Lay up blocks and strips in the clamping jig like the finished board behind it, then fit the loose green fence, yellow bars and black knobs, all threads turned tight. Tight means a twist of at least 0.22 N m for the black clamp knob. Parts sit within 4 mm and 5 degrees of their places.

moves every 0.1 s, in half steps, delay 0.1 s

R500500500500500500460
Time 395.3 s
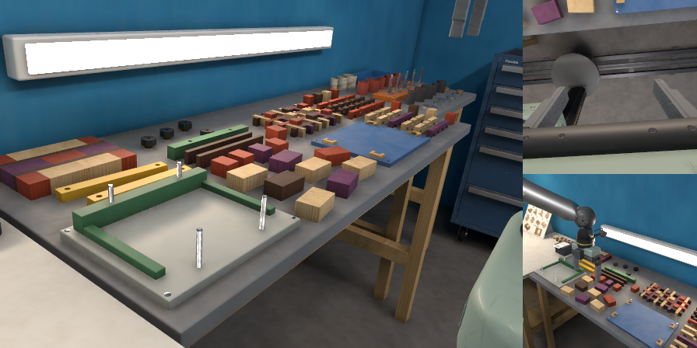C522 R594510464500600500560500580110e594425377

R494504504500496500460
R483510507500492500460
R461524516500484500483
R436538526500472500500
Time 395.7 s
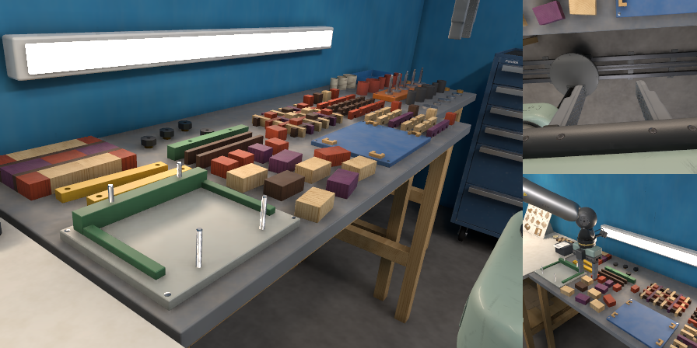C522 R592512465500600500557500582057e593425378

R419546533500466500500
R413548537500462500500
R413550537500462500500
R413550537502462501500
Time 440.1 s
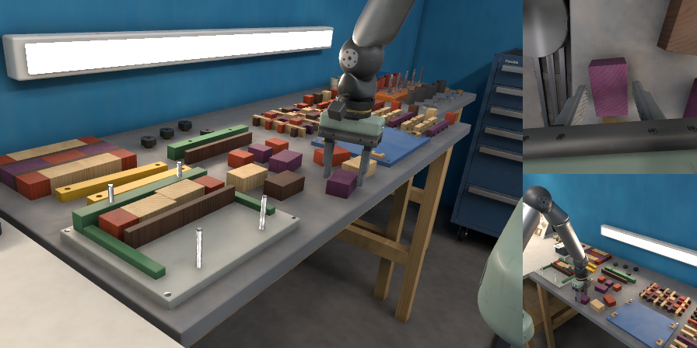C522 R545580448500600500410501544057e575442418

hold
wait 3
R503500499
hold
R500500500
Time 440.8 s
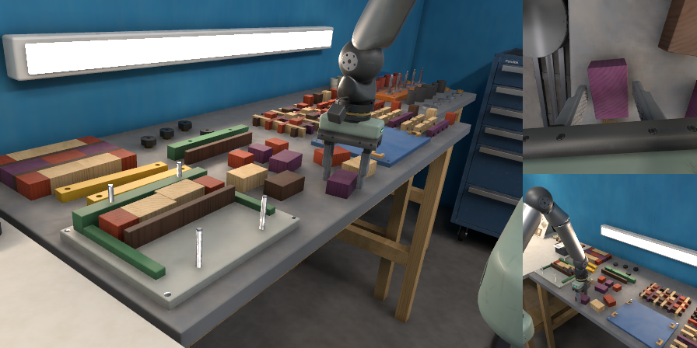C522 R545581448500600500410500544057e575442418

hold
hold
R500500500500500500460
R500500500500500500460
R500500500500500500460
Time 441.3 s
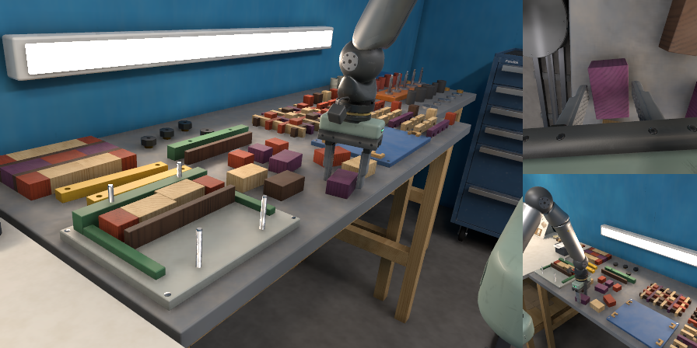C522 R545581448500600500410500544043e575442418

R500500500500500500490
R500498500500500500490
R500488500500500500490
R497474496
R486450484
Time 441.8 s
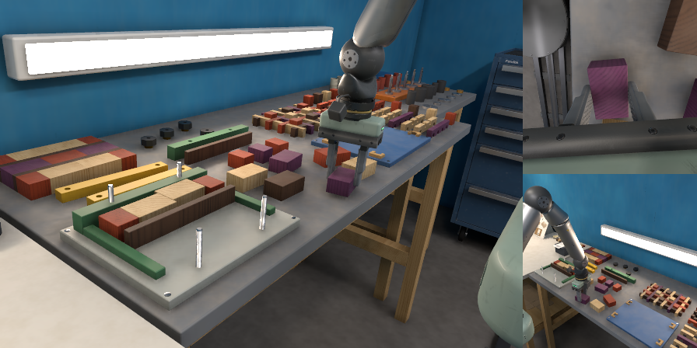C522 R545579448500600500410500544043e576442418

R470428470500502500500
R453424455500504500500
R441436444500506500500
R435458437498506499500
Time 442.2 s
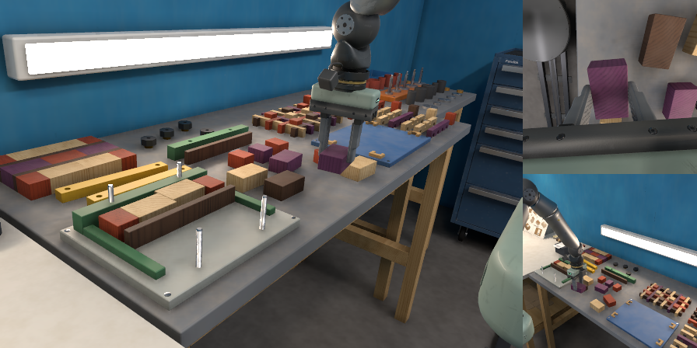C522 R537564440500600500411500546043e580435407

R436478435498504499500
R435492437500504500500e471504468
R433498436500506500500
R433500436500506500500
